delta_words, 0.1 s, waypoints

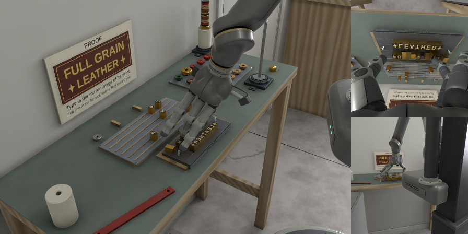R 50 569 808, -25 95 18, -58 0 -81, 120, tips 0 -72 176, 30 123 159, 0 71 178, -30 125 157. Base. Camera 631, -2 57 82, 100 3 0

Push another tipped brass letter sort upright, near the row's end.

R away 2 tipright 1 close 4t500499500i500503498m500496501r500499500 B500500500
